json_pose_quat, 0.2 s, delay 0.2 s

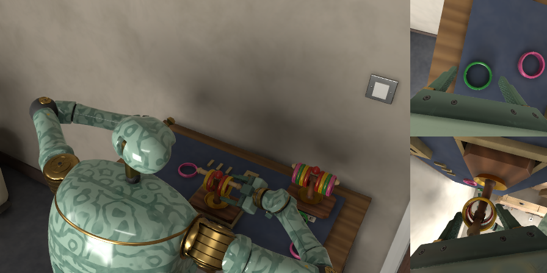R 458 -107 974, 19 93 -31, -87 1 -50, 75. L 500 264 914, 37 0 -93, 0 -100 0, 95. Base. Camera -607 -587 2085, 70 38 -61, 50 -86 3
{"right": {"position": [0.458, -0.107, 0.974], "rotation": [0.539, -0.664, 0.461, 0.235], "gripper": 0.075}, "left": {"position": [0.500, 0.264, 0.914], "rotation": [0.001, 0.982, 0.001, 0.187], "gripper": 0.095}, "base": [0.000, 0.000, 0.000]}

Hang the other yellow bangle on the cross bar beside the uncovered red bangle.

{"right": {"position": [0.457, -0.106, 0.972], "rotation": [0.539, -0.664, 0.462, 0.235], "gripper": 0.088}}
